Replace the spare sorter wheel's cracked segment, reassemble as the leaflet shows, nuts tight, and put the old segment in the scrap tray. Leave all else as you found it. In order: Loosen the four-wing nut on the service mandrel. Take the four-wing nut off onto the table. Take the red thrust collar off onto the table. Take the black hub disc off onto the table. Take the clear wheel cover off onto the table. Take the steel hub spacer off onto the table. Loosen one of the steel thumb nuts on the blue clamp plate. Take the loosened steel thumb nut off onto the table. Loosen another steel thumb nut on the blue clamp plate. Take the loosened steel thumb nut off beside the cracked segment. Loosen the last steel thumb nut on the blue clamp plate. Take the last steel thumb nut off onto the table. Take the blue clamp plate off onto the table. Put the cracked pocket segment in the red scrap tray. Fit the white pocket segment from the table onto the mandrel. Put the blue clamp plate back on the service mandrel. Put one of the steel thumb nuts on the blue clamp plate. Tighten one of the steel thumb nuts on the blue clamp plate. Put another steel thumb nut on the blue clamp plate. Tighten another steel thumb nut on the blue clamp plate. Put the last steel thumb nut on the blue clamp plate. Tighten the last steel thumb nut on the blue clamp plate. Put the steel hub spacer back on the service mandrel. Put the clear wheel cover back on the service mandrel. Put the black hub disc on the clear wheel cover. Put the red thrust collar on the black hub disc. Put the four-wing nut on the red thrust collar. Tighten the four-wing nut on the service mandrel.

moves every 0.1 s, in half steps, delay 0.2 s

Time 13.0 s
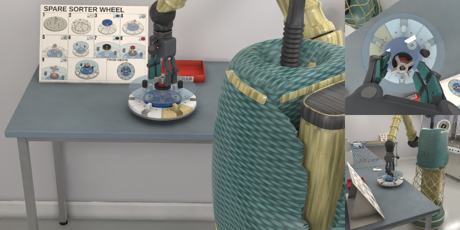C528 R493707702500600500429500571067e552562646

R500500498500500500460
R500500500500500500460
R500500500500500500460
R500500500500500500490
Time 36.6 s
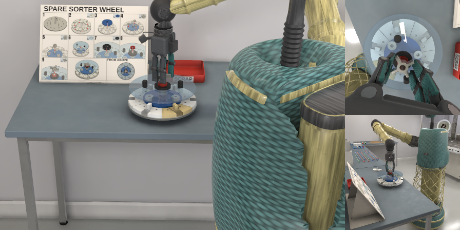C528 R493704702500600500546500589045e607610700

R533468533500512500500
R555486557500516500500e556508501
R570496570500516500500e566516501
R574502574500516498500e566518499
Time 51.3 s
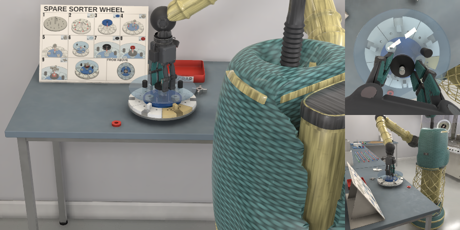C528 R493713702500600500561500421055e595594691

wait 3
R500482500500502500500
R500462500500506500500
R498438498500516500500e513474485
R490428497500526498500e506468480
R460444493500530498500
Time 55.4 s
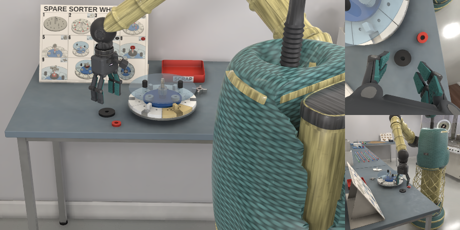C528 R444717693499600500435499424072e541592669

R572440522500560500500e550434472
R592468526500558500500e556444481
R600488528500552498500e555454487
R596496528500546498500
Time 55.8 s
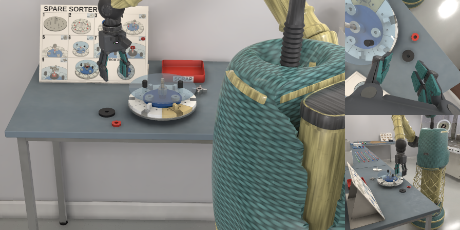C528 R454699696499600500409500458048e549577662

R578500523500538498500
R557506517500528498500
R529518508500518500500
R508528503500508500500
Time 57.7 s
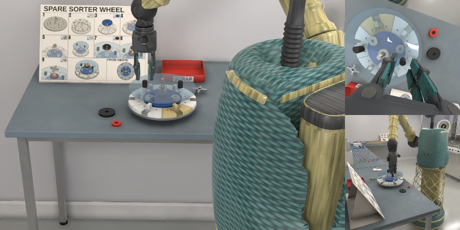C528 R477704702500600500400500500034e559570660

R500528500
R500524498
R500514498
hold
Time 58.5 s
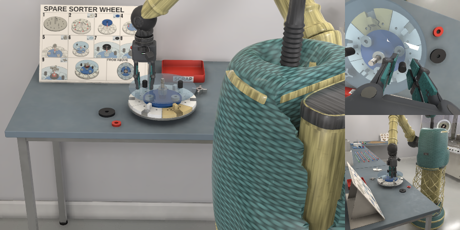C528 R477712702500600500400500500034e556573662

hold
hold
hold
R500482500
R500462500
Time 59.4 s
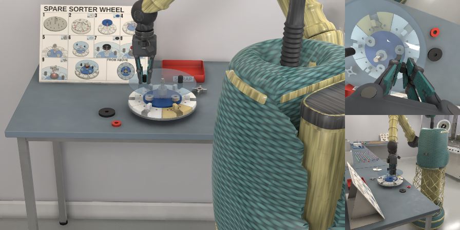C528 R477705702499600500400499501014e559570660

R563470541e555488513
R584488557e564496523
R593498562e568500528
R595498562e566502526
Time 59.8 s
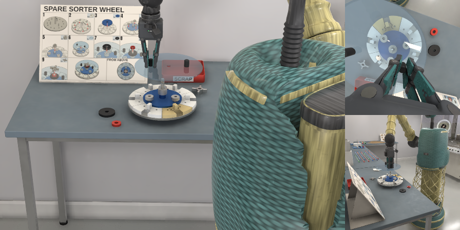C528 R485693707499600500400499500014e569565660

R593498562e564502521
R591496560e563504519
R593498562e563506519
R595498562e565508519
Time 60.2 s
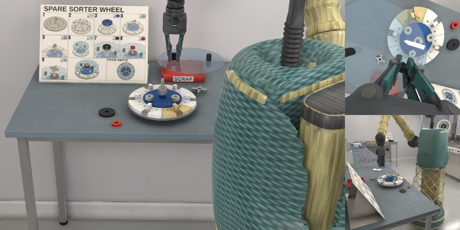C528 R505693721499600500400499500014e585565666

R593496562e563510519
R593496562e561512517
R591498560e559516515
R591500562e559518517
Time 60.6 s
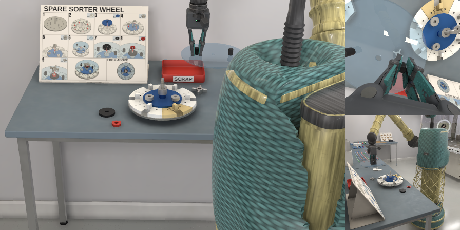C528 R525693735499600500400499500014e600567671

R591508562e553522518
R588524557e546528522
R569554544e528536530
R548582530e507542537
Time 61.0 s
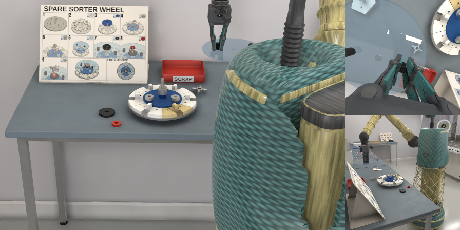C528 R545694748499600500400499500014e614571674

R525602516e487546541
R508606505e473548540
R498596498e469544536
R496582496e473540530
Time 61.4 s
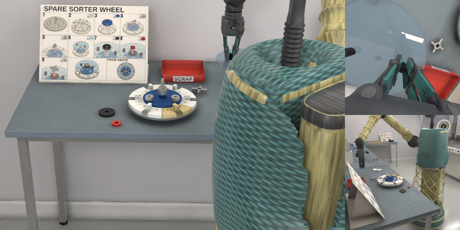C528 R557711756499600499400499500014e618581682

R498556496
R498534498
R498522498
R496518498
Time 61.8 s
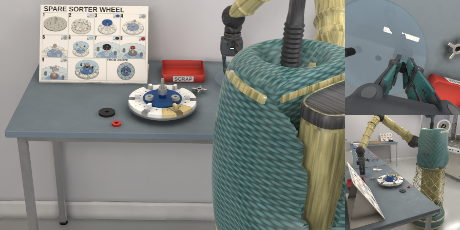C528 R557729756499600500400499500014e613589689

R496510498
R498502498500500498500
hold
R502496498
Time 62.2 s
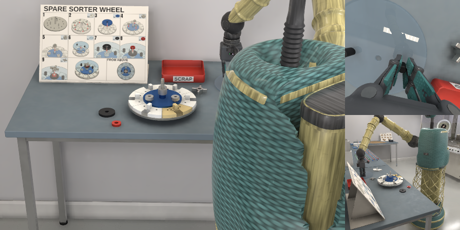C528 R556733756500600500400500500014e611591690

hold
hold
hold
hold
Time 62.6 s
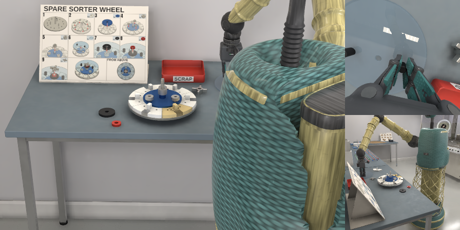C528 R557733756500600500400500500014e611591690

hold
R498498500500500500520
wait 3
R500498498
hold
hold
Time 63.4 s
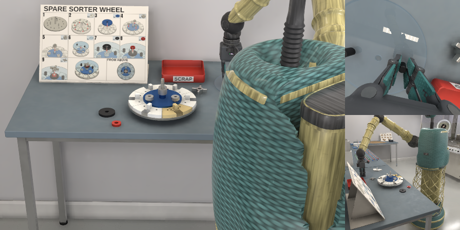C528 R556733756500600500400500500026e611591690

hold
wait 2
R500482498
R500462500
R498430500500504500500e516466477
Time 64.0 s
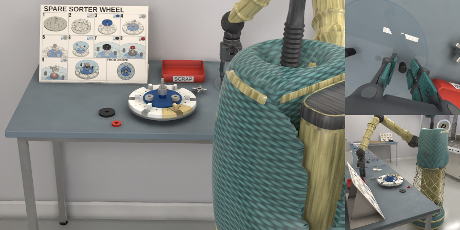C528 R556733756500600500400500500034e611591690

R498408498500508498500e521454468
R496394496500510498500
R493392491500512500513
R472404478500514500500
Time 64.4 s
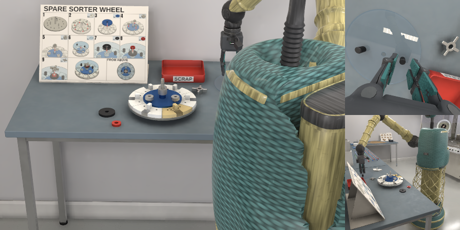C528 R556720756500600500400500503034e615584685

R447426457500514498500e473452460
R427456442498514498500
R417482433498514500500
R416498429500512500500
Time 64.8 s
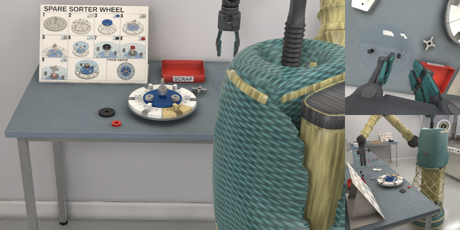C528 R551700751500600500401500513047e613573676

R416500429500512500500e434476472
R416500429500512500500e438482475
R416500429500512500500
R416500429498512502500
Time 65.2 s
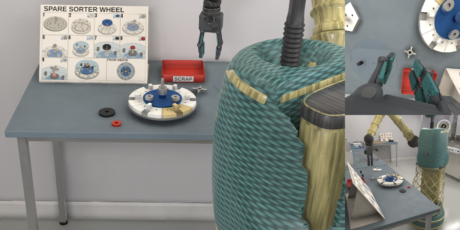C528 R533698736500600500403500522047e599566669

R414498429498512502500
R416498429500512500500e434488468
R416500429500510500500
R417500431500510502500
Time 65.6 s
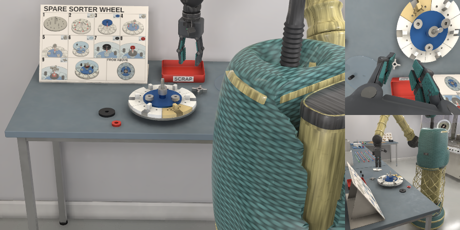C528 R515698721500600500405500531047e584562662

R423504435500512502500
R442524451500512502500
R464546469500510500500
R485554489498506500500e469524513
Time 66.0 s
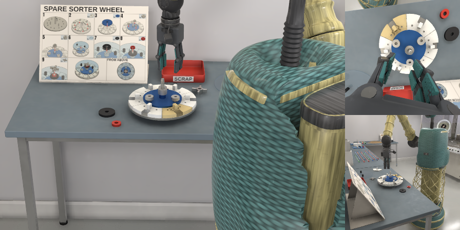C528 R497698706500600500408500540047e569560654

R496548498498504502500e484524521
R502530500e493514515
R500516496e495508508
hold
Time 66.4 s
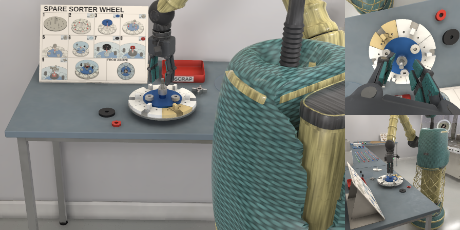C528 R492708702500600500410501545047e561565655

R500502500
hold
hold
hold
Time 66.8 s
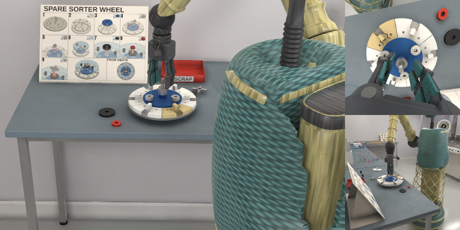C528 R492710702500600500411500545047e560566656

R502512500
R504526500
R504532500
R500530500
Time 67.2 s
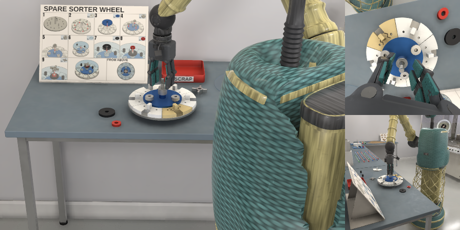C528 R492711702500600500411500545047e560566656

R500518500
hold
hold
R500498500500500500460
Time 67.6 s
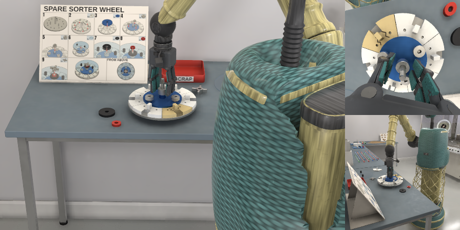C528 R493717702500600499411500545047e557569658

R498498500500500500460
R498500498500500500460
R500500498500500500465
hold
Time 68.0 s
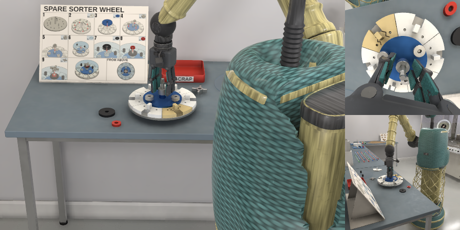C528 R493717703500600499411500545035e557569658

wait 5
R500502500
hold
hold
R500486500
R500468500502498500500
R500442498502494500500e529472484
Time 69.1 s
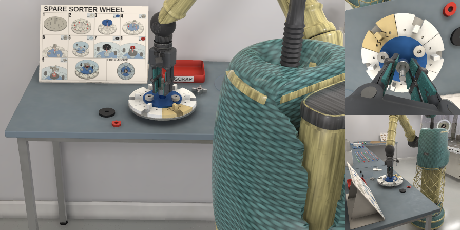C528 R493717702500600499411500545028e557569658

R500424498500490498500
R494420500498490498500
R482430497500490500500
R451454490500488500500
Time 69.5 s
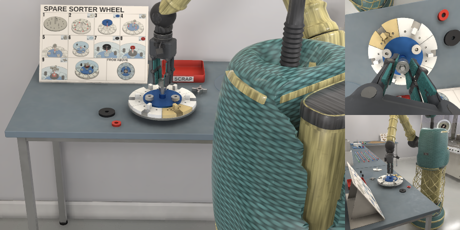C528 R493706702500600500409500541028e563564655

R421480481500488500500e464514497
R401496480500486500500
R394500477500486500500
R394500475500486500500
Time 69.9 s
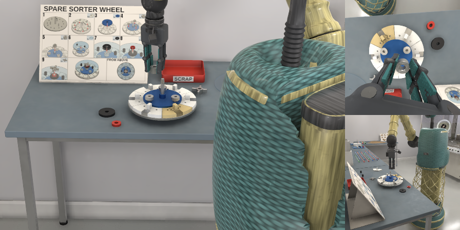C528 R483696700500600500406500533028e561562652

R394500475500486502500e438536499
R394500475500486502500e440538499
R396500477500488502500e438540497
R394502475500488502500e436544493
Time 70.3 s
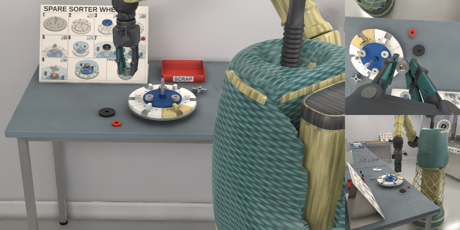C528 R460696695501600500403501523028e547569651

R396506475500486502500e434550493
R400524476500484502500e432558496
R413546481500482502500e436564503
R439574487502482502500e447566510
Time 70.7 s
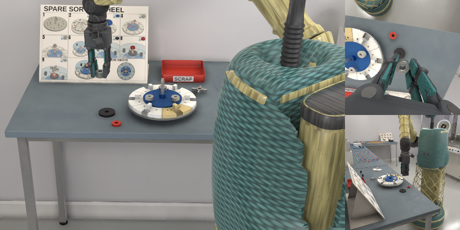C528 R438696690501600499401501513028e533579650

R464594493502484502500
R486604497500486502500
R496602498500486502500
R502588498500488500500
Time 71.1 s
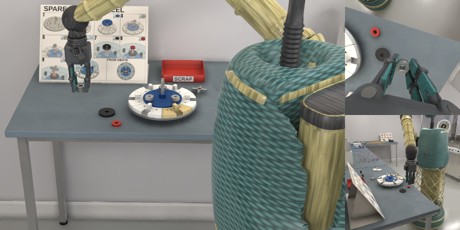C528 R423711687501600500400501500028e520594651

R504568498502492500500
R504544502e495524512
R504526500e499516512
R502510500e500506504
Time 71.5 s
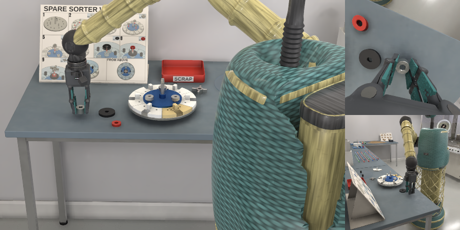C528 R423730687501600500400500492028e515604654

R502504500e498502500
hold
hold
R502506500500500500518
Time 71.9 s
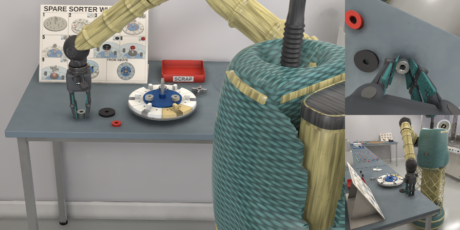C528 R423733687500600500400500492028e515606655

hold
hold
hold
hold
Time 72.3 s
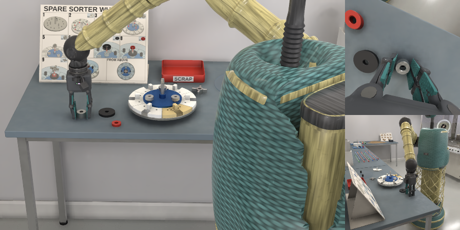C528 R423734687500600500400500492046e515606655

hold
hold
R500484500500504500500
R500466500500510500500
R500440500500528500500
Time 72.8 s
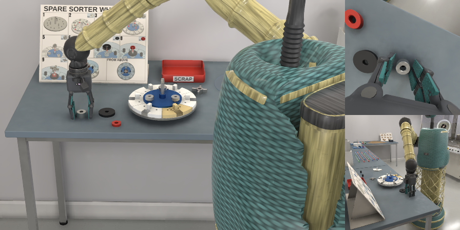C528 R423734687500600500400500492046e515606655

R500420498500546500500
R500402500500558500500
R504398500500566500500e512438457
R524404504500574500500e520434455
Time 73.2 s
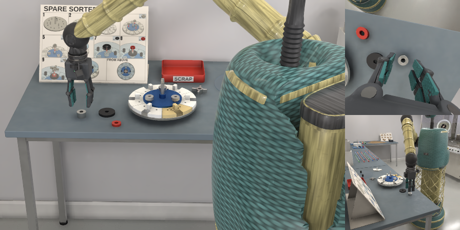C528 R423720687500600500401500517046e516599651

R548416508500580498488e526430452
R575442510500580498500e534430457
R593468514500576500500
R601490516500570500500
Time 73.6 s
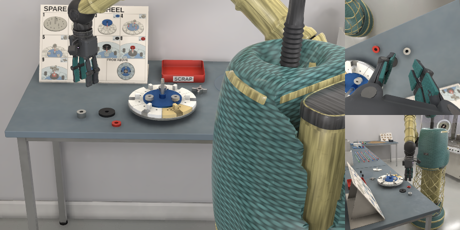C528 R430700688500600500426500567040e521584641

R603498517500568498500
R605500515500566498500
R605498515500564498500e530460474
R603498515500564498500e528464476
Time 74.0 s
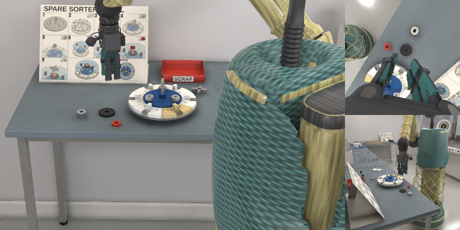C528 R452698691499600500471500596034e528571633

R601500516500564498500
R587502513500556498500
R570506508500548498500
R542520505500538498500
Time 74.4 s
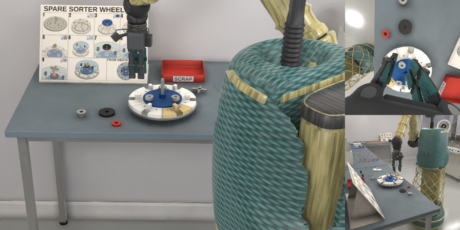C528 R474698695500600500518500598034e534563628

R516530503500526498500
R500526500500514498500
R498514498
R502506498
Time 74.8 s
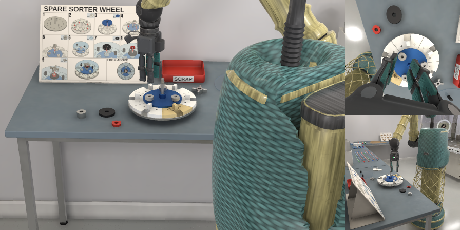C528 R482703696500600500542500591034e533563625

hold
hold
hold
hold
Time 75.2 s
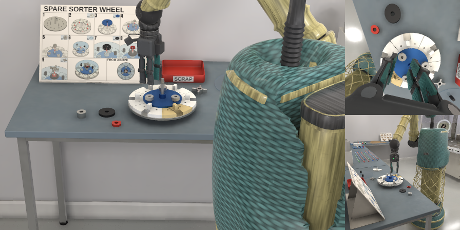C528 R482704696500600500543500590034e532564625

hold
hold
R498516500
R496536498
R498558498
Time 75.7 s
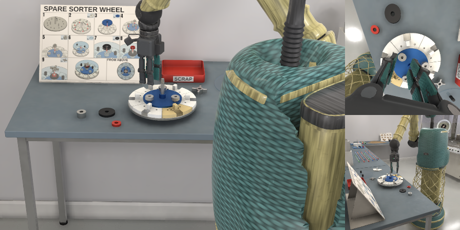C528 R482704696500600500543500590034e532564625

R498566500e485530533
R500556500e490526529
R500536500e491518517
R500516498e495508508
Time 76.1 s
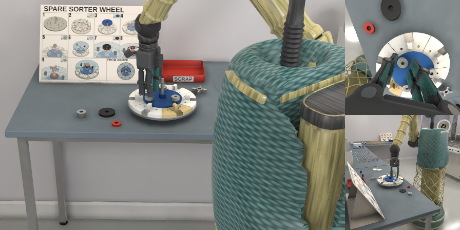C528 R481717696501600500543500590034e528569630

R500504498e500502502
hold
R502500500500500502465
hold
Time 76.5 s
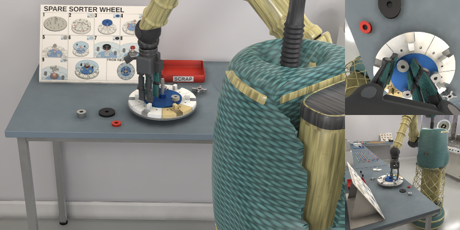C528 R481720696501600500543500590034e527572632

R500500500500500500500
hold
hold
hold
